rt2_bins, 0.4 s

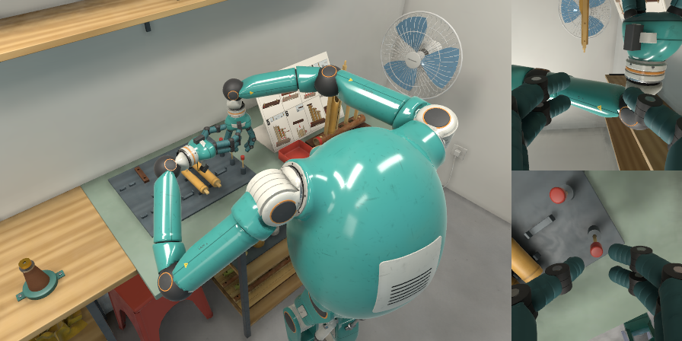R 479 133 135, 0 -6 -100, -26 -96 6, 22, tips 0 -20 145, 12 19 147, -12 19 147. L 372 209 295, 37 -93 -1, 93 37 0, 48, tips 0 33 145, 12 -32 147, -12 -32 146. Base. Camera -519 515 961, 69 -30 -66, -42 -91 -2

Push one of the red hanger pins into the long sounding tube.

0 128 130 110 131 129 126 210 128 128 128 128 128 128 128 128 128 128 128 128 128 128 128 158 128 128 128 128 128 128 128 128 128 128 128 128
